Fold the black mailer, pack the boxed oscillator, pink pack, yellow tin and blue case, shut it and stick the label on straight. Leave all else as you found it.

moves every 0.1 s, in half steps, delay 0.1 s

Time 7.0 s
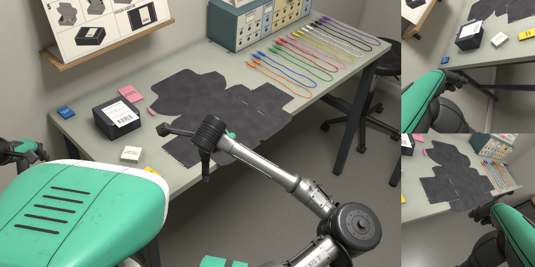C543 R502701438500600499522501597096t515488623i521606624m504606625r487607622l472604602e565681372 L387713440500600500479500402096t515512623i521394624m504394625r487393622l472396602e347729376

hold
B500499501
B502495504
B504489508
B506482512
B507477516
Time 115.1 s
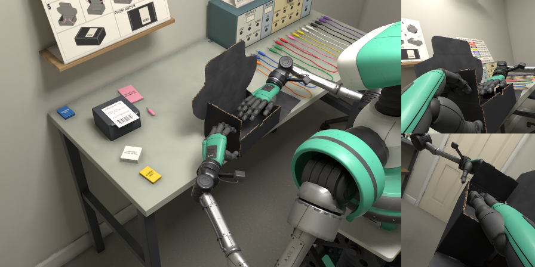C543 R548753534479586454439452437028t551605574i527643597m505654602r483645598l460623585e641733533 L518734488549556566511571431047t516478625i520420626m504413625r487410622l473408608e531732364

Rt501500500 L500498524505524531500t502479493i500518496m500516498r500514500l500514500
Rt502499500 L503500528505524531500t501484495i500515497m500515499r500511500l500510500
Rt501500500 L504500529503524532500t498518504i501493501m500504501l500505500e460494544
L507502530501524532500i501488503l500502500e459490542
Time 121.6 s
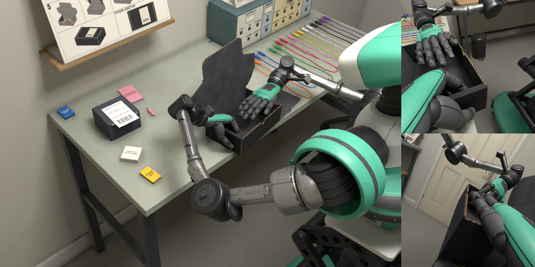C543 R549752534479585453439451438027t550606574i527643597m505654602r483645598l460623585e641733533 L520746500540585466430505429004t513459623i521440625m504440624r487438620l473436609e504719422

Rt504498500 L503520493484498485500
L503522493t508474488m500504498r500501500
Rt502499501 L503522493483496483500t506473487i499515495
L503522490
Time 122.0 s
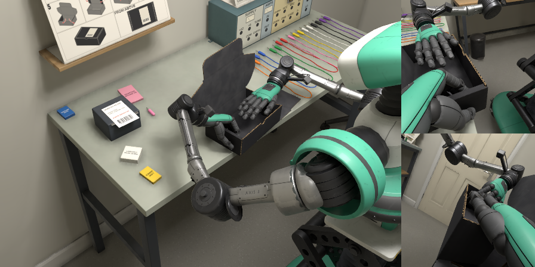C543 R549752534479585453439451438029t552605574i527643597m505654602r483645598l460623585e641733533 L520746500540585465429505430004t513460623i521440625m504441623r487439620l472436609e504719423

hold
Rt499500500 L501524492
hold
hold
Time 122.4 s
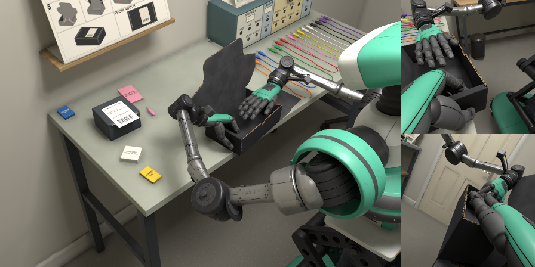C543 R549752534479585453439451438029t552605574i527643597m505654602r483645598l460623585e641733533 L520746500541584465429505430004t512460623i521441625m504441623r487439620l472436609e504719423

R500502503 L500512497491498491500
R502496503 L501502502499500498500
R504480505 L501500502498500497500e498494501
R508460504498502501500 L501500502
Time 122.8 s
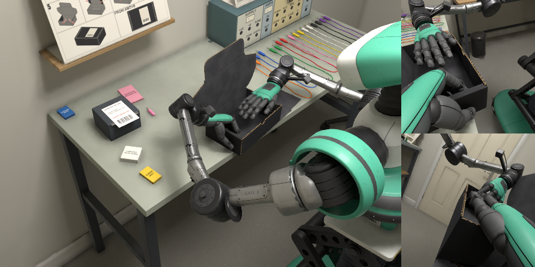C543 R549752534479585452439451438029t551605574i527643597m505654602r483645598l460623585e641733533 L520747500538586467428504430004t514459623i521440625m504440623r487439620l473435609e504719422

R530448503496508505500t501501500
R557450503493516507500t502500500 L500502497
R584464503488524511500t504499500 L495502486498504497500
R604476504485530513500 L488504474498510497500t504474487i499515494r500501500
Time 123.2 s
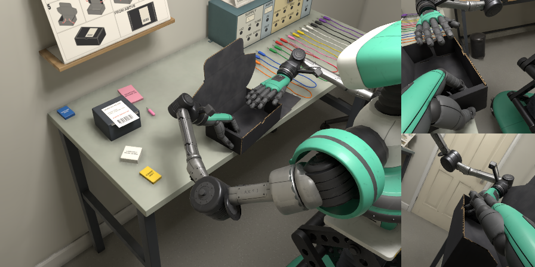C543 R556742535472583452437447444029t553605574i527643597m505654602r483645598l460623585e649733533 L520746500540585465429505430004t514459623i521440625m504440623r487439620l473435609e503718423

R614486501485532513500 L485504466499512498500
R615494498485532513500 L483504463499512498500
R605516491481530511500 L481504464496514498500
R595542485477530512500 L482502469496512498500t503480491i500512495m500503499r500501500
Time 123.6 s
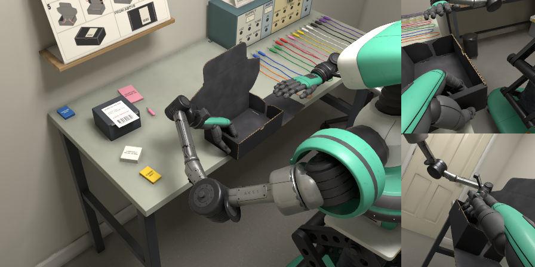C543 R578739535454575452432435465030t556604574i527643597m505654602r483645598l460623585e676734522 L517746494536585462423505437004t513459623i521440625m504440623r487440620l473435609e503718421

R590562481474530509500 L489502478499506498500t501493498i500504499m500501500r500501500
R586572479474528509500 L495504489502500499500t500501500i500499500m500499500r500499500l500499500
R575570478473526507500 L499502496503496500500t500501500i499499500m500499500r500498500l500498500
R564562479470526507500 Lt500501500i500498500m500498500r500497500l500497500
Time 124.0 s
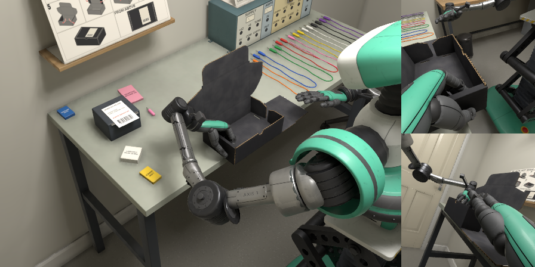C543 R595750532438562452433426491030t556604574i527643597m505654602r483645598l460623585e691736498 L515746491535586462420505440007t513461624i521439625m504439624r487440620l473435609e502717419

R543548481469524505500 L499500498501496502500t500501500i500498500m500497500r500497500l500497500
R525534484470522502500 L499496498503496500500t501506500i500495500m500495500r500495500l500495500
R509522486468522501500 L499480496508496504500t502510500i500496500m500495501r500496501l500497500
R503516488467522502500e503496456 L498462494514498509500i500499500m500497501r500498501l500499500
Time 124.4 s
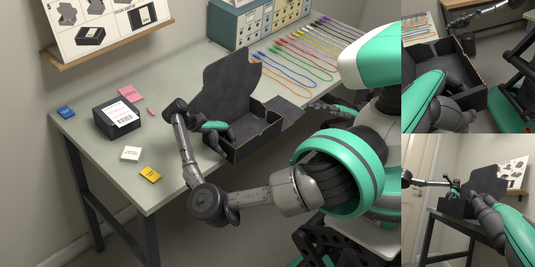C543 R603759528428550451436425518030t556604574i527643597m505654602r483645598l460623585e693737482 L515746490535587464422505438015t513465624i521435625m504435624r487435620l472431609e502718417

R499510488467522502500e501496457 L498438494523498515500t501505500m500500501l500502501
R498510487468520501500 L498422497530496518500i500501500
R498510487468520501500 L498422501529490519500
R498510487467520502500 L499434506524482520500l500501500
